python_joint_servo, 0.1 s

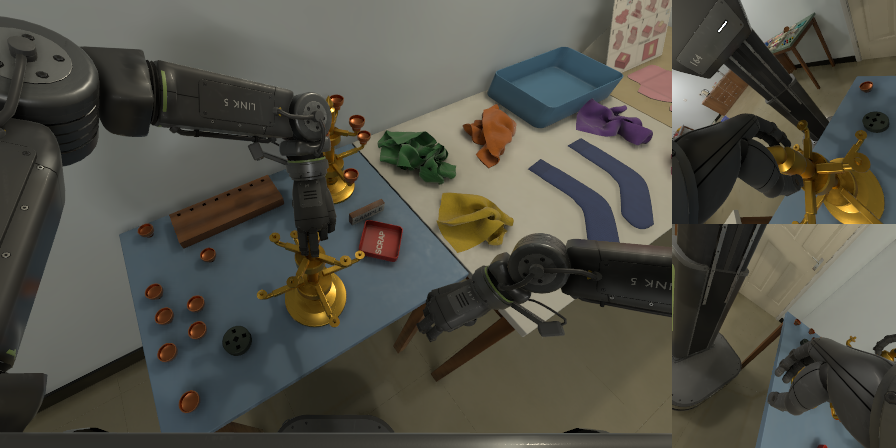R joints 78 71 -114 128 -81 42 116, 293 -182 182, 0 0 -100, -26 97 0, 20, tips 13 23 105, 20 56 105, 5 56 106, -8 34 55, -18 33 50. L joints 101 15 -124 82 -38 79 57, 428 47 264, 0 0 -100, 99 15 0, 36, tips 13 -15 104, 20 -64 105, 5 -64 105, -8 -34 53, -18 -33 48. Torso joints 871. Base. Head 0 54. Camera 127 -2 730, 58 0 -81, 0 -100 0
right.servo_j([1.363, 1.242, -1.996, 2.236, -1.410, 0.729, 2.026])
right.gripper.move(0.020)
right.move_thumb(0.013, 0.023, 0.105)
right.move_index(0.020, 0.056, 0.105)
right.move_middle(0.005, 0.056, 0.106)
right.move_ring(-0.008, 0.034, 0.055)
right.move_little(-0.018, 0.033, 0.050)
left.servo_j([1.763, 0.255, -2.157, 1.439, -0.670, 1.376, 0.992])
left.gripper.move(0.036)
left.move_thumb(0.013, -0.015, 0.104)
left.move_index(0.020, -0.064, 0.105)
left.move_middle(0.005, -0.064, 0.105)
left.move_ring(-0.008, -0.034, 0.053)
left.move_little(-0.018, -0.033, 0.048)
torso.move(0.871)
base.move(0.000, 0.000, 0.000)
head.move(0.001, 0.950)

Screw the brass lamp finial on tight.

right.servo_j([1.362, 1.240, -1.997, 2.236, -1.412, 0.727, 2.028])
right.gripper.move(0.021)
right.move_middle(0.005, 0.056, 0.105)
left.servo_j([1.807, 0.383, -2.207, 1.573, -0.579, 1.088, 1.304])
left.move_ring(-0.008, -0.034, 0.054)
left.move_little(-0.018, -0.032, 0.048)
head.move(0.003, 0.949)
